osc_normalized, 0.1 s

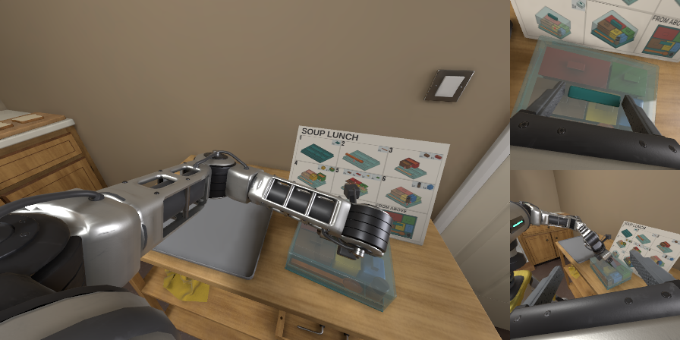R 302 -267 1147, 26 95 -15, 95 -22 21, 110. L 481 58 892, 55 12 -83, 21 -98 0, 96. Base. Head 37 34. Camera 111 53 1302, 66 50 -56, 60 -80 0

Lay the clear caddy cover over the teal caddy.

[0.000, 0.000, 0.000, 0.000, 0.000, 0.000, -1.00, 0.000, 0.000, 0.034, 0.000, 0.000, 0.000, -0.75, 0.000, 0.000, 0.000, 0.000, 0.000]
